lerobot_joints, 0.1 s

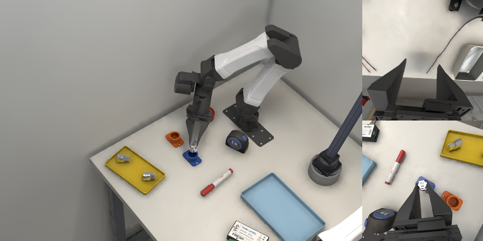R joints -37 -24 149 44 51 105, 297 -305 77, 49 41 -77, 65 -76 1, 21. L joints 2 25 73 82 92 -3, 398 300 125, 0 4 -100, 9 100 4, 75. Camera 1090 588 1591, -41 -50 -76, -79 61 3
{"right_j1.pos": -37.2, "right_j2.pos": -23.6, "right_j3.pos": 149.3, "right_j4.pos": 44.1, "right_j5.pos": 51.5, "right_j6.pos": 105.5, "right_grip.pos": 28, "left_j1.pos": 1.7, "left_j2.pos": 24.8, "left_j3.pos": 73.4, "left_j4.pos": 81.7, "left_j5.pos": 92.3, "left_j6.pos": -3.3, "left_grip.pos": 100}

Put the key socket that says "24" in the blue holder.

{"right_j1.pos": -37.4, "right_j2.pos": -23.1, "right_j3.pos": 149.5, "right_j4.pos": 43.5, "right_j5.pos": 51.0, "right_j6.pos": 105.3, "right_grip.pos": 14, "left_j1.pos": 1.7, "left_j2.pos": 24.8, "left_j3.pos": 73.4, "left_j4.pos": 81.7, "left_j5.pos": 92.3, "left_j6.pos": -3.3, "left_grip.pos": 100}
